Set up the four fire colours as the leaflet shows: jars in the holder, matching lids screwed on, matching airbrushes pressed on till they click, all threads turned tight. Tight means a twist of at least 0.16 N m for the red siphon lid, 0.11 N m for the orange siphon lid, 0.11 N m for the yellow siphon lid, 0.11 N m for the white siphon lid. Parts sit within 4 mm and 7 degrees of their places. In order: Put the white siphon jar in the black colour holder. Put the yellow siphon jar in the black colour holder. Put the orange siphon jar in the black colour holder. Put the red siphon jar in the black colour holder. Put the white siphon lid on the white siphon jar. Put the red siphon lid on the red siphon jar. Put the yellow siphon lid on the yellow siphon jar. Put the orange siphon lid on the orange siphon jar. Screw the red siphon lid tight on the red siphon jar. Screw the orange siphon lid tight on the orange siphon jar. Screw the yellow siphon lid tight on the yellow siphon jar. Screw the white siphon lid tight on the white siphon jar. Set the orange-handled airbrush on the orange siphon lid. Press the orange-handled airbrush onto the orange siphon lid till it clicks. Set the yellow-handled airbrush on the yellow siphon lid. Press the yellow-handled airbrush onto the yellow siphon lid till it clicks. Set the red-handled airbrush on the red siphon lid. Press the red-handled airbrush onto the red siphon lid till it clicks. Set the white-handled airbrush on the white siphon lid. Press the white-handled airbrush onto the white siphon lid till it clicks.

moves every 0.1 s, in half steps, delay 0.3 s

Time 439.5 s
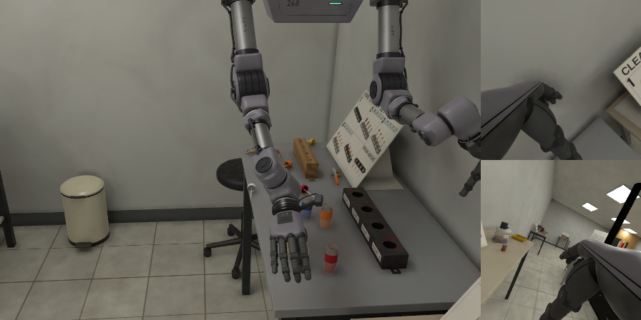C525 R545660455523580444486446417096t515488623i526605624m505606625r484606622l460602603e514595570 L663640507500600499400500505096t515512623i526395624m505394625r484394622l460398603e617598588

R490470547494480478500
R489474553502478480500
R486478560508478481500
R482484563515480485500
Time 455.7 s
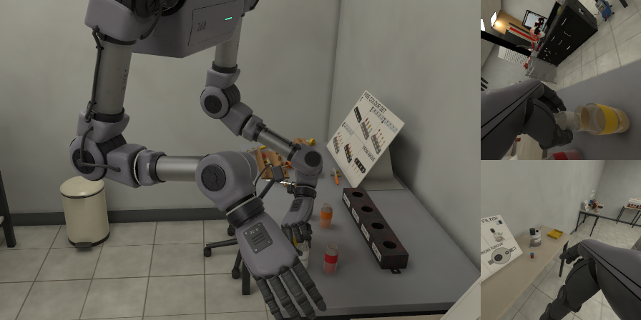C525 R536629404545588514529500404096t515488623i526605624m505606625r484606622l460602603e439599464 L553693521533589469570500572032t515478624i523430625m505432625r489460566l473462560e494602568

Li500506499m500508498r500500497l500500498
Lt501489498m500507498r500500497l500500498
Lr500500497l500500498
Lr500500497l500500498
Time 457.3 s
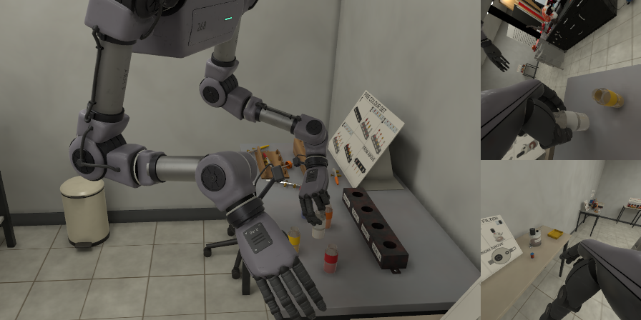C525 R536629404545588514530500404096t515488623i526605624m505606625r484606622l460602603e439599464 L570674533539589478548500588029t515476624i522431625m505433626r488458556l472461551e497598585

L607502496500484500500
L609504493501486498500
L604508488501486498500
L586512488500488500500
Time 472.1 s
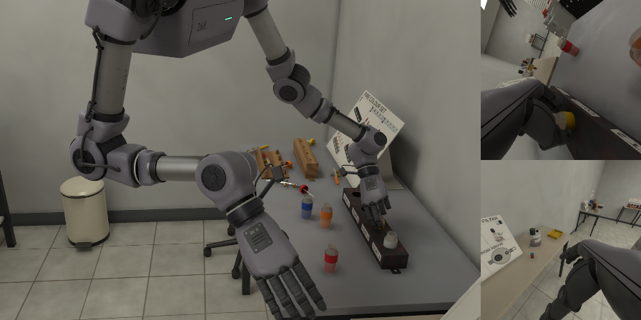C525 R537629404545588514529500404096t515488623i526605624m505606625r484606622l460602603e439599465 L614692557541590489524501597029t515477624i522433626m505434625r488458556l472460552e545592578

Lt500497500i500502500m500501500r500501501l500501500
Lt499500500i500499500m500499500r500501501l500501501
Lt500501500
Li500498500m500499500
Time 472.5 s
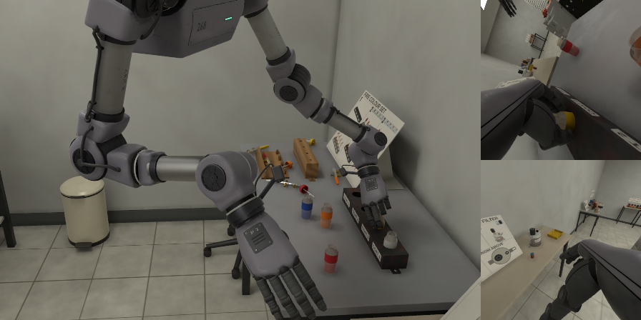C525 R536629404545588514529500404096t515488623i526605624m505606625r484606622l460602603e439599464 L614692557541590489524500597029t515478624i522433626m505434625r488457556l472459551e545592578

Lt500501500m500499500
Lt500502499i500495500m500497500
Lt501506500i501489500m500492500r500501503l500501502
Lt501508500i502484500m500489500r500501505l500501504
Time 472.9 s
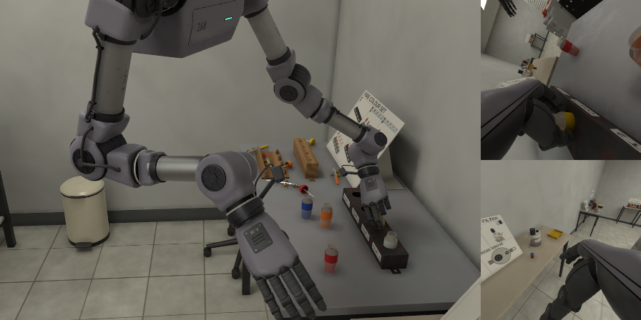C525 R536629404545588514529500404096t515488623i526605624m505606625r484606622l460602603e439599464 L614692557541591489524500597032t514480625i522433625m505432625r488458556l472460552e545592578

Lt501506500i502483500r500501505l500501505
Lt500502500i502483500r500501506l500501505
Lt500499500i502483500l500501504
Li502484500r500501503
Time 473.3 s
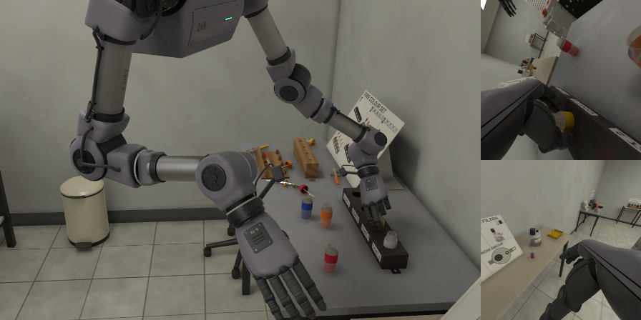C525 R537629404545588514529500404096t515488623i526605624m505606625r484606622l460602603e439599464 L614692557541591490524500597045t515486624i523428624m505423625r488459560l473461554e545592578

Li501492500r500500502
Li500497501
Li500500501
Li500501501
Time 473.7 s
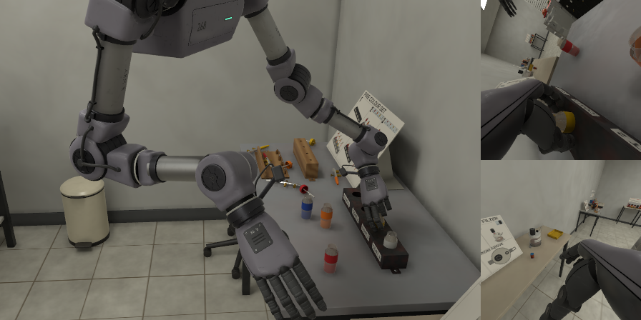C525 R536629404545588514529500404096t515488623i526605624m505606625r484606622l460602603e439599464 L614692557541591489524501597054t515486624i524413624m505421625r489460565l473462559e545592578

L498500499i500503501
L495480502i500504501
L488458505t500499500i500499500
L470446513500502500500t500494500i500501500m500502500r500500499l500500499
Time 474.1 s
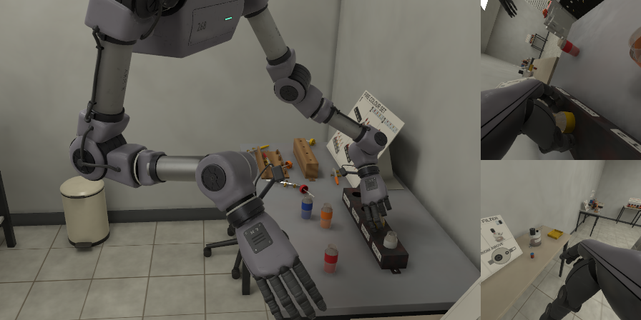C525 R536629404545588514529500404096t515488623i526605624m505606625r484606622l460602603e439599464 L614692557541591489524501597054t515486624i524413625m505421625r489460566l473462559e545592579

L454450518500504500500t500490499i500503499m500504499r500500497l500500497
L428468532499508497500t500502500i500502500m500499500r500501500l500500501
L411490543499512497500i500504500r500500501
L402502547498514499500r500500502l500500502
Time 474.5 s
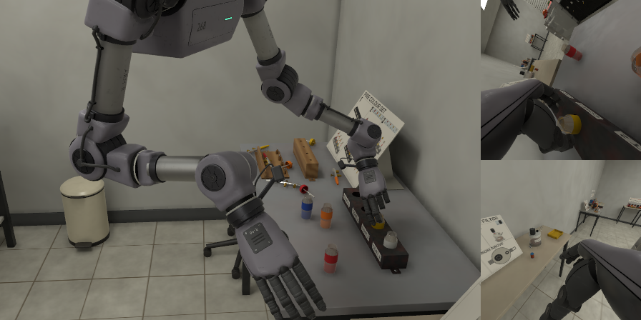C525 R536629404545588514530500404096t515488623i526605624m505606625r484606622l460602603e439599464 L610684558541591489525500597050t515483624i524415626m505421625r489460566l473462559e530594590

L399502548499514497500
L401502549497512496500
L407504545496512498500
L429502534498510499500
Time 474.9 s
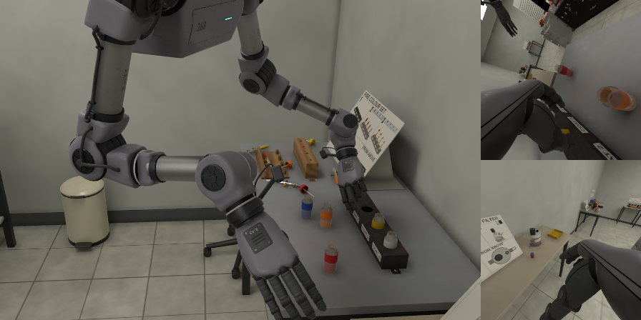C525 R536629404545588514530500404096t515488623i526605624m505606625r484606622l460602603e439599464 L592681567541590486533500594051t515486624i524419626m505420625r489460566l473462560e515590605

L448502524500506500500
L473502513
hold
hold
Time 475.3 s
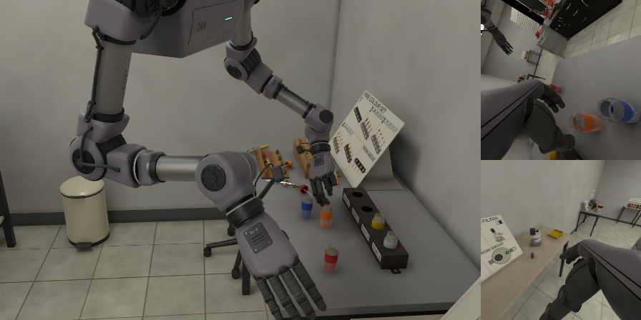C525 R536629404545588514530500404096t515488623i526605624m505606625r484606622l460602603e439599464 L574682575542589482540500592052t515487624i524420626m505420625r489460566l473462560e506583614

hold
hold
L508518498
L517534493
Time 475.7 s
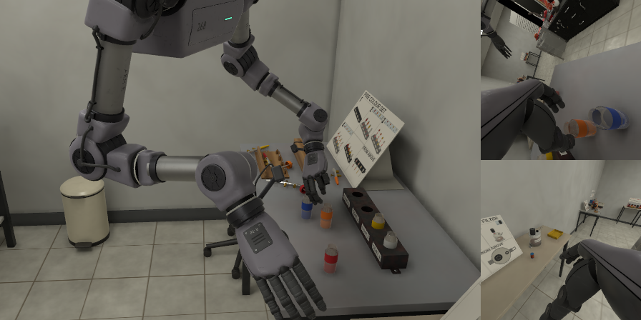C525 R536629404545588514529500404096t515488623i526605624m505606625r484606622l460602603e439599464 L572682576541589482540500591052t515487624i524420626m505420625r489460566l473462560e506583615

L521538491
L517534493
L515534494
L514532491
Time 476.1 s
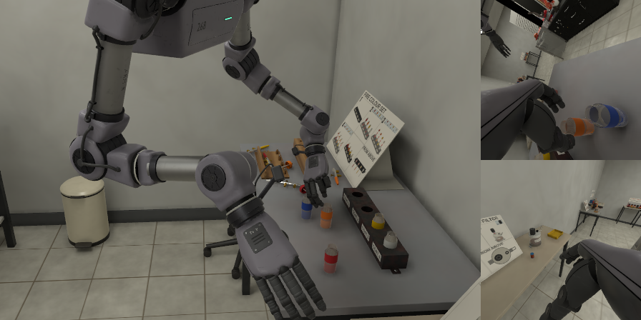C525 R536629404545588514529500404096t515488623i526605624m505606625r484606622l460602603e439599465 L574686575541589481540500591052t515487624i524420626m505420625r489460566l473462560e509587609

L507518495
L503506499
hold
Lt500498500i500502500m500502500
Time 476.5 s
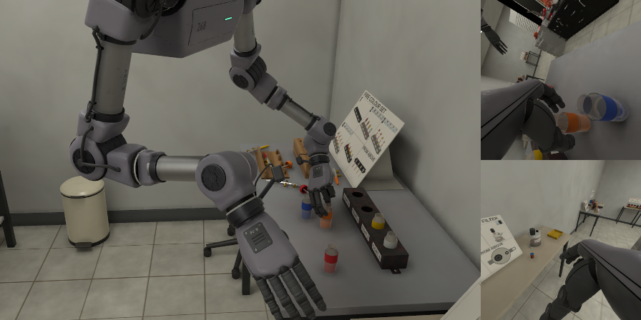C525 R536629404545588514529500404096t515488623i526605624m505606625r484606622l460602603e439599465 L577693574541589481540500591052t515487624i524420626m505420625r489460566l473462560e514591603

Lt500494500i500505500m500505500
Li500505500
Lt500495500i499506500m500505500
Lt500496500i499506500m500505500
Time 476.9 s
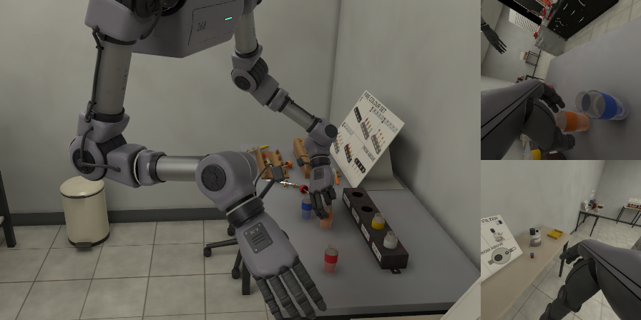C525 R536629404545588514529500404096t515488623i526605624m505606625r484606622l460602603e439599464 L577693574541589482540500591050t515486624i523421626m505421625r489460566l473462560e514591602

Lt500496500i499506500m500505500
Lt500496500i499506500m500505500
Lt500496500i499506500m500505500
Lt500501500i500502500m500505500
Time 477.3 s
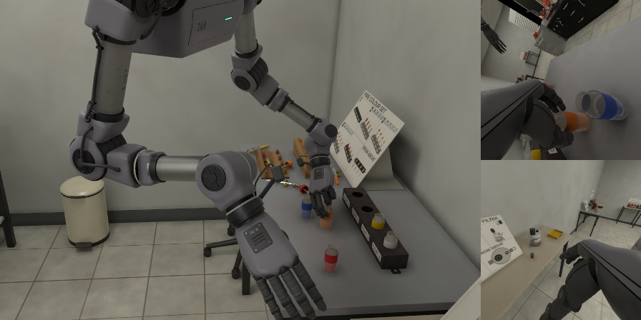C525 R536629404545588514529500404096t515488623i526605624m505606625r484606622l460602603e439599464 L577693574541589482540500591036t515480624i523428626m505428625r489460566l473462560e514591602

Lt500499500i500503499m500501500
Lt500494499i500504499m500501499r500500499
Lt501488498i500506499m500502499r500500497l500500498
Lt501485497i499506499m500504499
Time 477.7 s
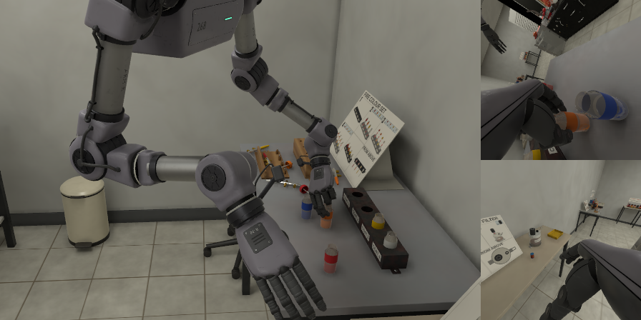C525 R536629404545588514529500404096t515488623i526605624m505606625r484606622l460602603e439599464 L577693574541589482540500591032t515479625i522432626m505432626r489460566l473462560e514591602

Lt501487497i499507498m500505498r500500497l500500497
Lt501487497i499508498m500506498r500500497
Ll500500498
Lr500500497l500500498
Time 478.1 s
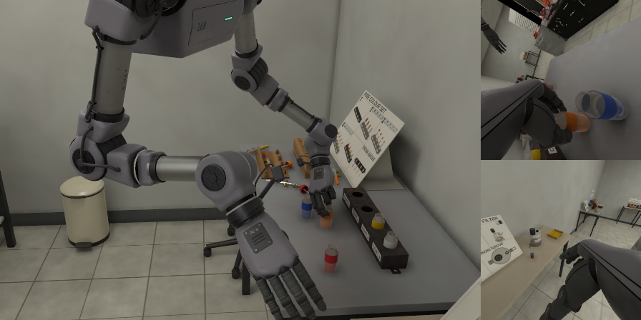C525 R536629404545588514529500404096t515488623i526605624m505606625r484606622l460602603e439599464 L577693574541589482540500591029t515477624i522432626m505432625r489460563l473462558e514591602

L500496500
L502476501r500499497l500500498
L508454502500498500500
L532448508500486500500t502488497r500499498l500499498
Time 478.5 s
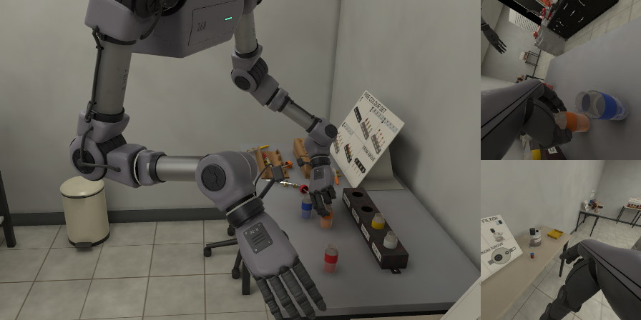C525 R536629404545588514529500404096t515488623i526605624m505606625r484606622l460602603e439599464 L577693574541589482540500592029t515477624i522433626m505432625r489460560l473462555e514591603

L560456512500474500500
L579464513499466502500r500499498l500499498
L587468515501462503500
L587470515502462501500
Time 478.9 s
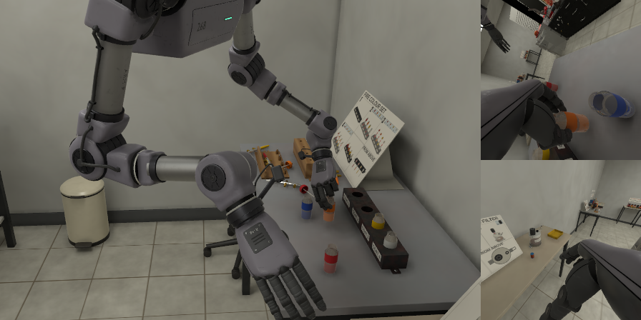C525 R536629404545588514530500404096t515488623i526605624m505606625r484606622l460602603e439599464 L582685575542589485534500594029t515477624i522433626m505432625r488459557l473462553e513587609

L585472514502462501500r500499500l500499499
L579480513502464501500
L564492512500472500500
L539512507500482500500
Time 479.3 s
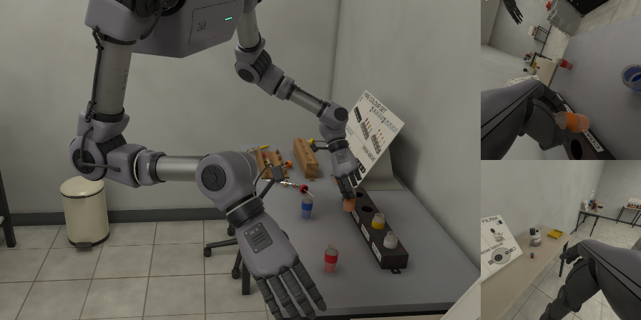C525 R536629404545588514529500404096t515488623i526605624m505606625r484606622l460602603e439599464 L600678579543590497508500600029t515477624i522433626m505433625r488458556l473461551e519586609

L518528505
L503524499
L498510499
hold
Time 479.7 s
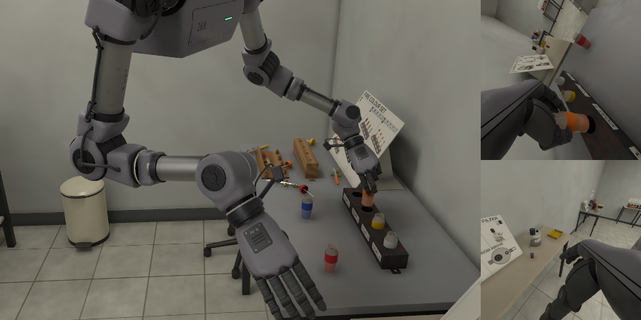C525 R536629404545588514529500404096t515488623i526605624m505606625r484606622l460602603e439599465 L611678581542591504490500600029t515477624i522433626m505433625r488457556l472460551e525588604

hold
hold
L502500501
L501502503498500504500
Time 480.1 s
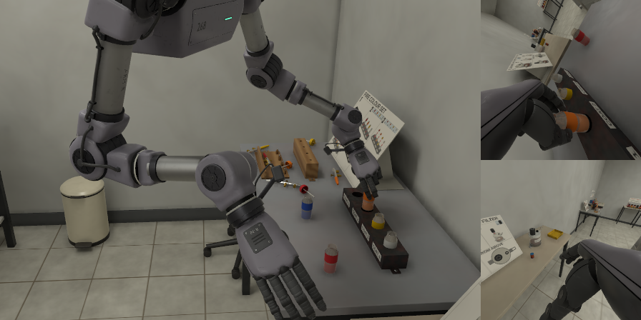C525 R536629404545588514529500404096t515488623i526605624m505606625r484606622l460602603e439599465 L611680581542591505490499600029t515477624i522433626m505433625r488457556l472460551e525589603

L502506501
L500508500
L500508500
L500508500
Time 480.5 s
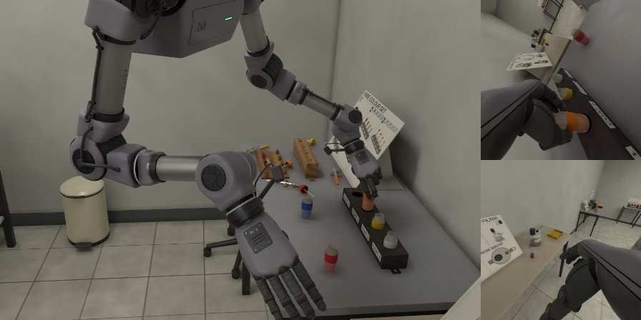C525 R536629404545588514529500404096t515488623i526605624m505606625r484606622l460602603e439599464 L611681581541591504490500600029t515477624i522433626m505433625r488457556l472460551e526589602

L500508500
L500508500
L500506500
hold
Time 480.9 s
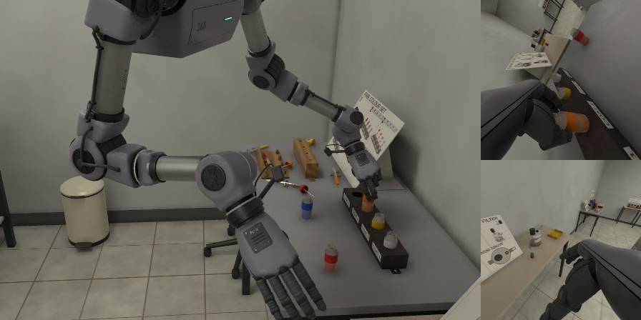C525 R536629404545588514529500404096t515488623i526605624m505606625r484606622l460602603e439599464 L612683581541591504490500600029t515477624i522433626m505433625r488457556l472460551e527589601

hold
hold
L500510500
L500522500
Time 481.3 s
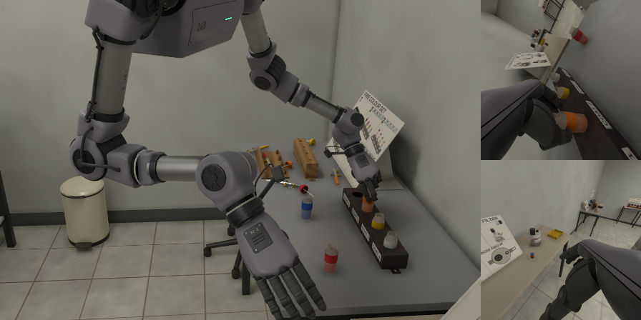C525 R536629404545588514529500404096t515488623i526605624m505606625r484606622l460602603e439599464 L611684581541591504490500600029t515477624i522433626m505433625r488457556l472460551e528590600

L500528500
L500528500500498500500
L500528500
L500526500
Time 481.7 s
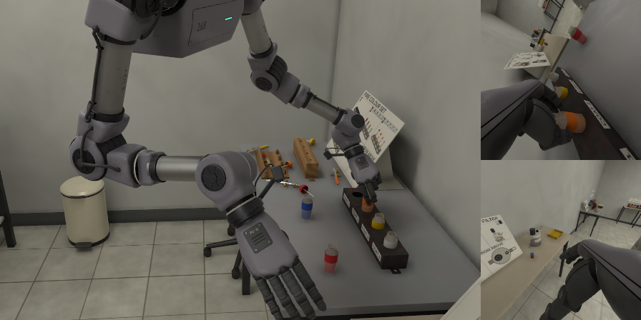C525 R536629404545588514529500404096t515488623i526605624m505606625r484606622l460602603e439599465 L611687581541591504490500600029t515477624i522433626m505433625r488457556l472460551e530590598

L500516500
hold
hold
hold
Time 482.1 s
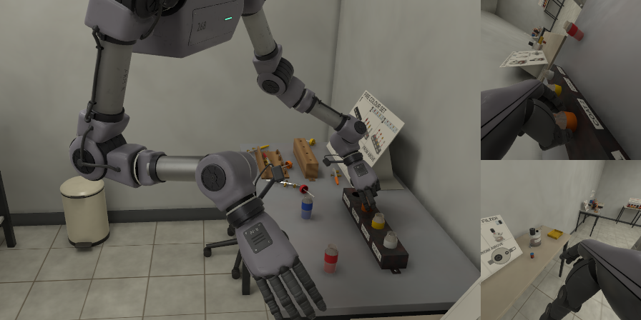C525 R536629404545588514529500404096t515488623i526605624m505606625r484606622l460602603e439599465 L612692581541591504489500599029t515477624i522433626m505433625r488457556l472460551e535591594

Lt500494499i500504499m500502499
Lt500499500i500500501m500501500
Lt500501500i500499500m500499500
Li500499500
